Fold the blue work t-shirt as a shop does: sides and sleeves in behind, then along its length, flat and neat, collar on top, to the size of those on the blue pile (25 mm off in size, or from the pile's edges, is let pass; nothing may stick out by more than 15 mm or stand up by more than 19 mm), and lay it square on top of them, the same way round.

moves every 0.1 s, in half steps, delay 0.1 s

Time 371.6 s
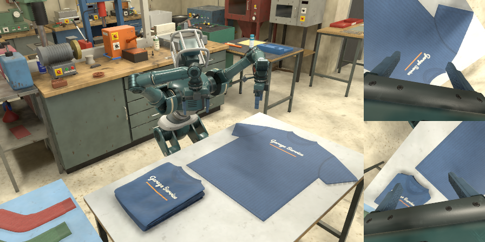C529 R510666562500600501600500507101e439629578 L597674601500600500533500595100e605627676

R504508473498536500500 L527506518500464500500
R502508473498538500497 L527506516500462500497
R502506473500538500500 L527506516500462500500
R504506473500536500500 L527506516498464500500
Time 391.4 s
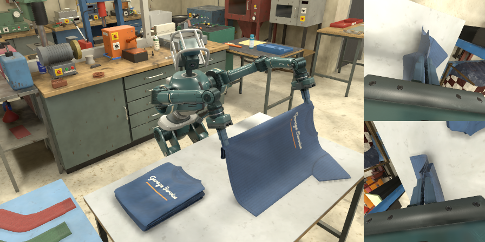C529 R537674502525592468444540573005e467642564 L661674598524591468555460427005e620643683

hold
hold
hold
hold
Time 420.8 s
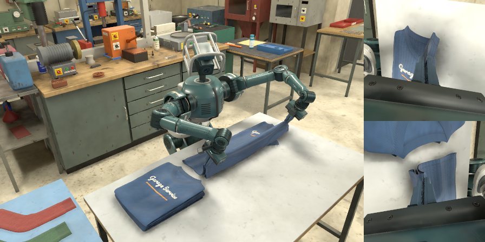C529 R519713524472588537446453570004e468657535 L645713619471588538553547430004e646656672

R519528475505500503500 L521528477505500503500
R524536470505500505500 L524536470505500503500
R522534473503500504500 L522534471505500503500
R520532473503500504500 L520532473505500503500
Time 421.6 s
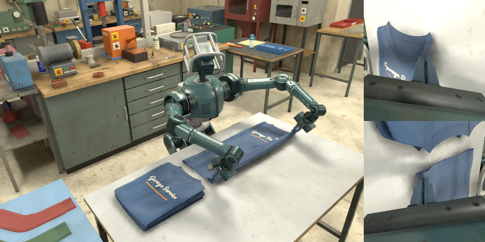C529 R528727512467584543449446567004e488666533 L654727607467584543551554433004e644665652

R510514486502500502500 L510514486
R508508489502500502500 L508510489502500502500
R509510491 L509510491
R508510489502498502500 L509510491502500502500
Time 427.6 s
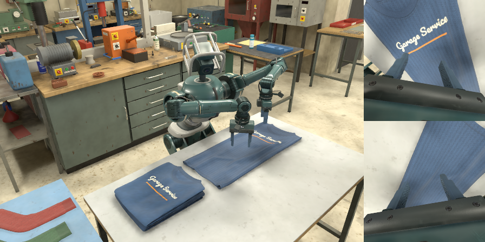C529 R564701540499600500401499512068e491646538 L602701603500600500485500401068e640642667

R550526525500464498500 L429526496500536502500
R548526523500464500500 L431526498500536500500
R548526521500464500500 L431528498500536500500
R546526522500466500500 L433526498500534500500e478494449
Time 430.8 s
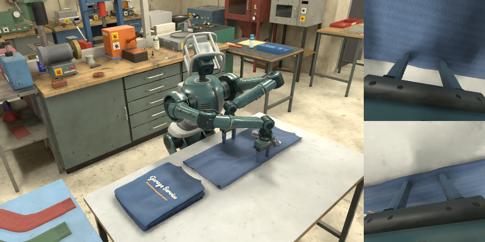C529 R595733554500600500421500439065e522665544 L558733603500600500420500439065e623650628

R500506500
hold
L500502500
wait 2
R500502500
R500504500500500500497 L500502500500500500496
R502504500 L502502502
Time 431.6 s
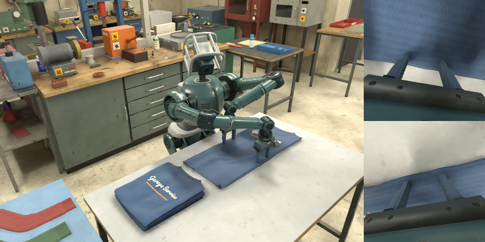C529 R595734554500600500421500439065e522665544 L558733603500600500420500440065e623650627

R502502502500500500491 L503502504500500500494
R505502503 L505502503
R505502503500500500490 L505502503500500500496
R505504503500500500490 L505502503
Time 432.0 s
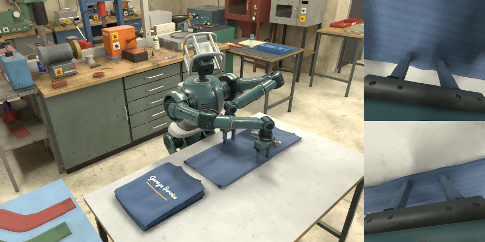C529 R595734555500600500421500439058e523665545 L558733603500600500420500440053e624650628

R505504503500500500493 L505502503500500500495
R505502503 L505502503
R505502503500500500496 L505502503500500500496
R505502505 L507502503
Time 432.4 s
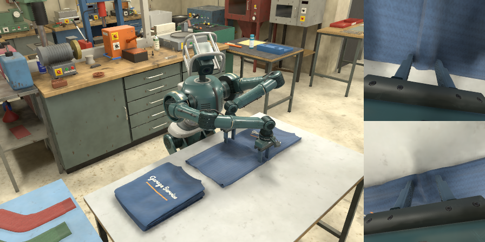C529 R596734555500600500421500439044e524665545 L559733604500600500420500440044e625650629

R505504505500500498495 L507502503500500500495
R505504503
R505502503500500500496 L504502501500500500495
R505502503 L507502503
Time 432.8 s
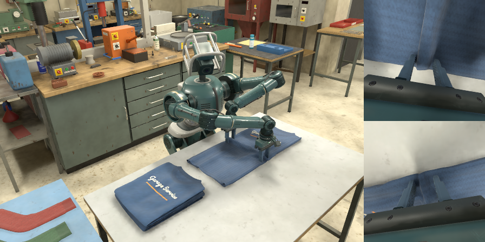C529 R597734556500600500420500439036e524665546 L560733604500600500420500440035e625650630

R505504503500500500495 L507502503500500500496
R505504503 L505502503
R505504503500500500495 L505502503500500498495
R505504505 L507502503
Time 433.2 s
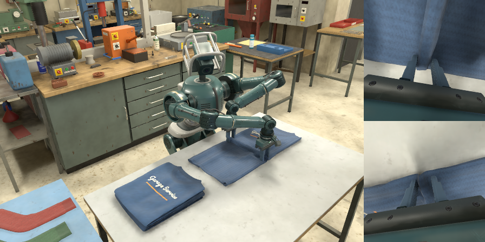C529 R598734556500600499420500439027e525666546 L561733605500600500420500440026e626650631

R505504503502498500496 L505502503500500500496
R505504503 L505502503
R505504503500500500495 L505502503500500500495
R505504503 L507502503
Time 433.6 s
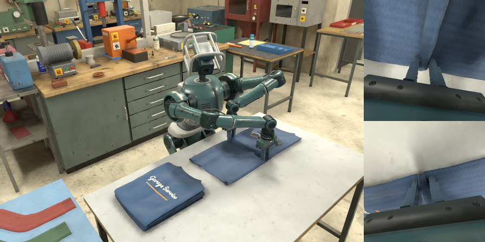C529 R599734557500600500421500439018e526666547 L562733606500600500420500439018e627650631

R505504503500500500495 L507502503500500500495
R505504503 L505502503
R505504503500500500496 L505502503500500500496
R505504505 L507502503
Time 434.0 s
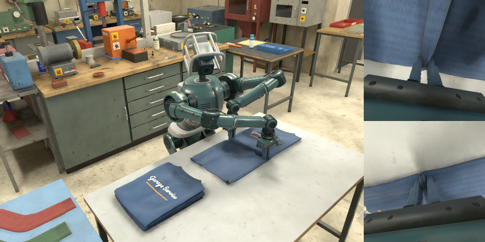C529 R600734558500600500421500439011e527666547 L562733606500600500420500440010e628650632

R505504503 L507502503
hold
hold
R500504502500500500497 L502502502502500500497
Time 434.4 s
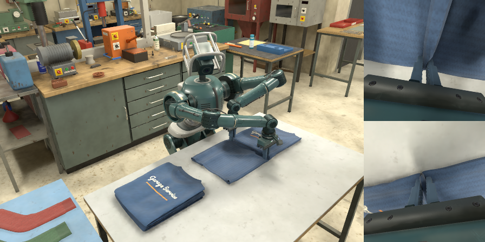C529 R600734558500600500421500439010e527666548 L563733607500600499420499440009e628650633

R500504502500500500497
hold
L500504500
hold
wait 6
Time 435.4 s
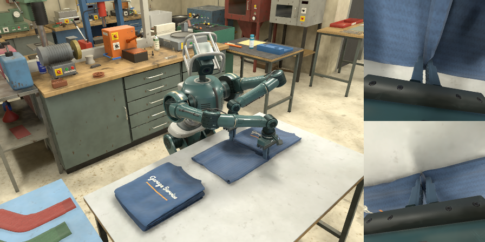C529 R600734558500600499420500439009e527666548 L563733607500600500420500440007e628650633

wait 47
R505494503502500500500 L505492503500500498500
R509482505504500497500 L507484507502500498500
R511474506503500495500 L509478509503500495500e497480510
R511472508503500495500 L510476511503500495500e498478512
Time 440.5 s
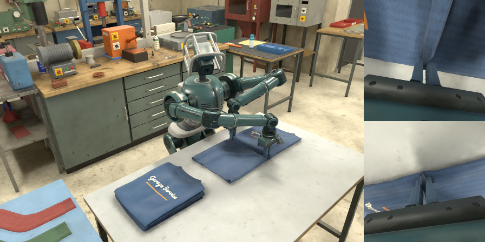C529 R602731559502600501420502439008e527665548 L565730608502600501420502440007e628647635

R518470514505500495500 L514472514503500495500
R525468519505498493500 L523468519505500493500
R527468520505500491500 L527466520507500491500
R525466521507500491500 L527468520507500491500
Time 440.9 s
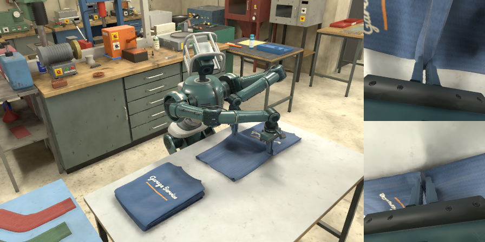C529 R606724563507600505421508439008e529663550 L569723612507600505420508440007e629643640

R525466521507500493500 L527468520507498493500
R527466522507500493500 L527466522507500493500
R526468523507500491500 L526466523507500491500
R525468521507500491500 L525468521507500491500
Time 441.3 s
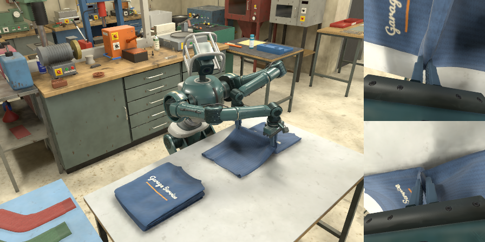C529 R612716567513599510422516440008e531661552 L575716616512599509421515440007e631639646

R525466521507500491500 L525468521507500491500
R527466520507500491500 L527468520507500493500
R527466520507500493500 L527466520507500493500
R525470521505500493500 L525468519507500491500
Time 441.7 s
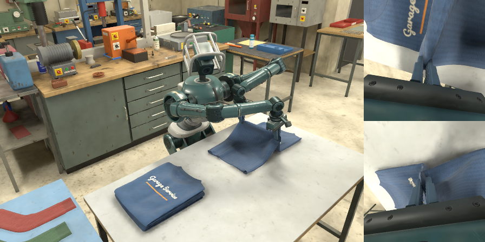C529 R618709571519597515423524441008e534660555 L581709621518597514422523441007e632637652

R514482512 L514482512
R505494503502500498500 L505494503
hold
hold
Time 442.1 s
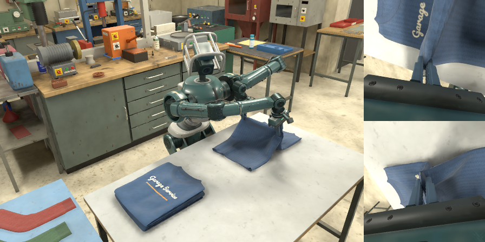C529 R620707573520597516423526441008e535659556 L583706622520597516423526442007e632636654

hold
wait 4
R509486509503500495500 L509488509503500495500
R521474517505500493500 L521474517505500493500
R525468521505500493500 L525468521507500493500
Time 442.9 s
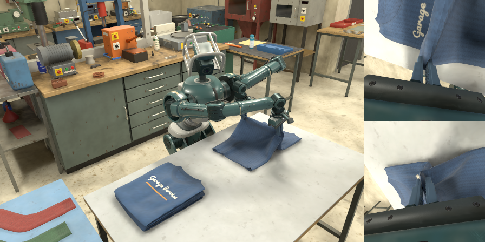C529 R621705574523596517424528442008e535658557 L584705623522596517424528442007e633635656

R525470521507500493500 L525470521507500493500
R525470519507500491500 L525470519507500491500
R525468519507500491500 L525470519507500491500
R523468521507500491500 L525470519507500491500e498486525
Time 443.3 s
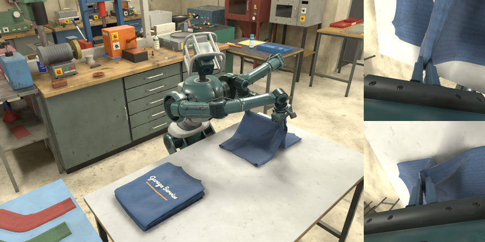C529 R627698578528594521426535443008e538657561 L590698627528594521425535444007e633633662

R523470521507500491500 L525468521507500491500e496486527
R523470521507500491500 L523470519507500491500e492480529
R525470519507500491500 L525470519507500491500e485472535
R525470519505500491500 L525468519507498491500e481470537
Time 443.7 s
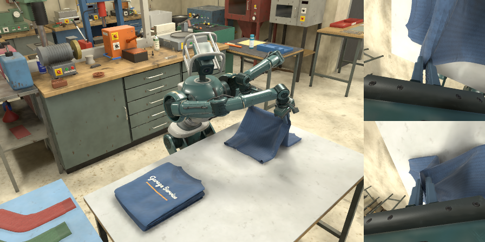C529 R632691583534590526428543445008e541656565 L595691632533591526428542445007e631629669

R523472519505500493500 L523472519507498493500e483474535
R514482512 L514484512503500495500
R505494503502500498500 L505494503
hold
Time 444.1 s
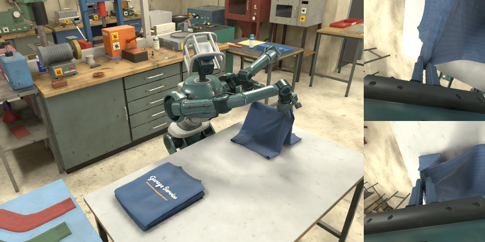C529 R636687586537588528430547446008e543655568 L599687635537589528430546446007e629625674

hold
hold
hold
hold
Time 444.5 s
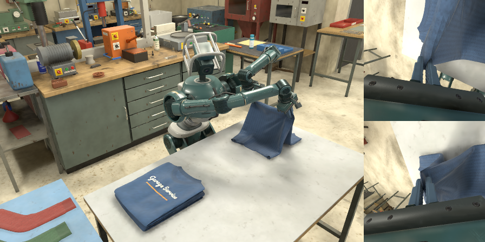C529 R636687586538588528430547446008e543655568 L599686635537588528430547446007e629625674

R500494500e500488502 L500494500e498492498
R500482500e500478502 L500482500e498482500
R500470500e500470502 L498472500e500470498
R500462500e502464502 L500462500e500462498
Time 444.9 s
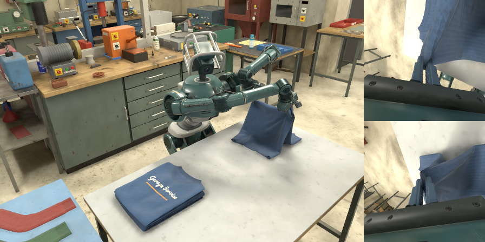C529 R636684586537588528430547446008e543651568 L599684635537588528430547446007e629622674

R500454500e503458504 L500454500e500458500
R500450500e503456506 L500450500e498458502
R500454500e501458504 L500454500e498458502
R500460500e500460500 L500458502e500460500
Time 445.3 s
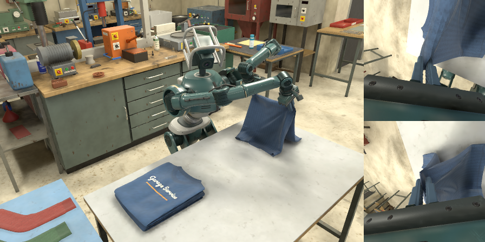C529 R636674585538588528430547446008e543642569 L599674634537588528430547446007e629613674

R500460500e500460500 L500460500e500460498
R500462500e500462500 L500464500e500460498
R500460500e500460500 L500462500e500460498
R500462500e500462500 L500462500e500460498
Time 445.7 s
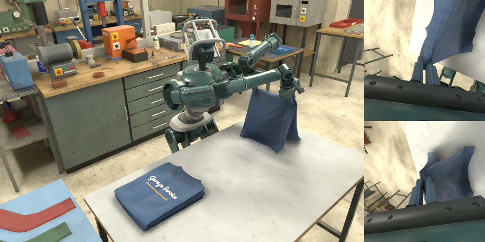C529 R636665586537588528430547446008e543633569 L599665635537588528430547446007e629604674

R500462500e500462498 L500462500e500460498
R498462500e500462500 L500460500e500460498
R500462500e500462500 L500462500e500460498
R500460500e500460500 L500462500e500460500
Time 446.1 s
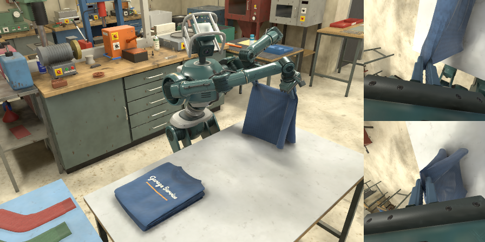C529 R636657586537588528430547446008e543624569 L599656634537588528430547446007e629596674

R500460500e500460500 L500460500e500460500
R500460500e500462500 L500460500e500460500
R500460498e500462500 L500460500e500460500
R500462500e500462500 L500462500e500460498
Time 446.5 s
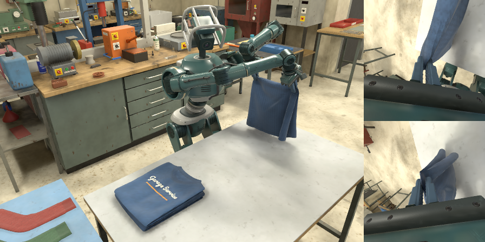C529 R636648586538588528430547446008e543616569 L599648634537588528430547446007e629587674

R500462500e500460500 L500462500e500460498
R500460500e500460500 L498460500e500460498
R500464500e500464498 L498464502e500462498
R500472500e499468494 L500474500e501462496
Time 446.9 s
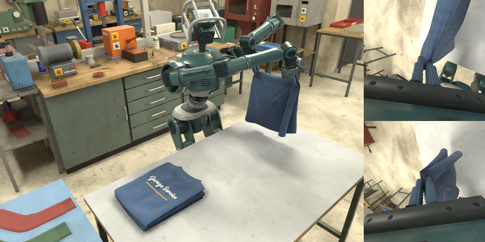C529 R636639585538588528430547446008e543607569 L599639635537588528430547446007e629578674

R500484500e499478494 L502484500e501474496
L500494500
hold
hold
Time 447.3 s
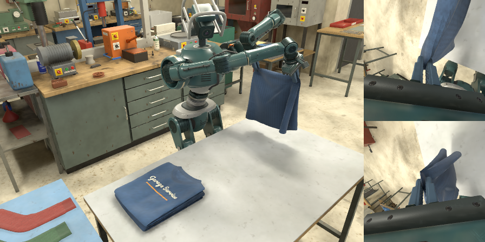C529 R636637585537588528430547446008e543604568 L599637635537588528430547446007e629575673

hold
hold
hold
hold
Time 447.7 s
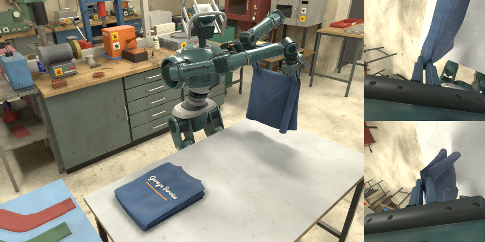C529 R636637585538588528430547446008e543604568 L599637635537588528430547446007e629575673

hold
hold
hold
hold
hold
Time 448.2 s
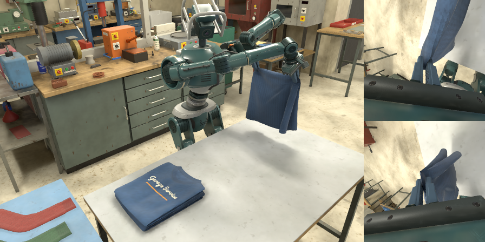C529 R636637585538588528430547446008e543604568 L599637635537588528430547446007e629575673

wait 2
B500499500
B499497500
B499495500
B500493500
B500490500
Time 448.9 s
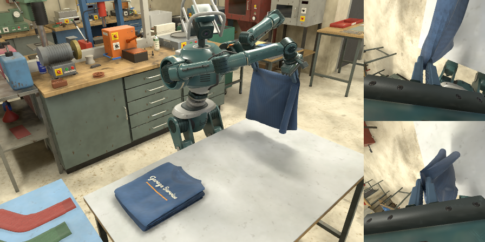C529 R634637585538588528430547446008e541604567 L597636634537588528430547446007e627575672

B500487500
B499485500
B499483500
B499480500
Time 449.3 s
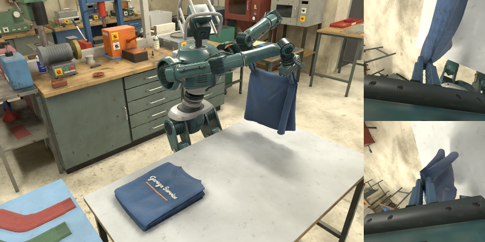C529 R629637581538588528430547446008e536604563 L592637630537588528430547446007e622575669

B499478500
B499476500
B499474500
B499473500
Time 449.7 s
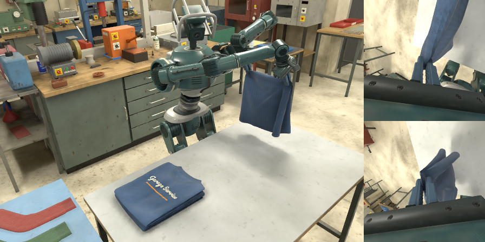C529 R621637575538588528430547446008e527604557 L583637624537588528430547446007e614575663

B499471500
B499469500
B499468500
B499466500
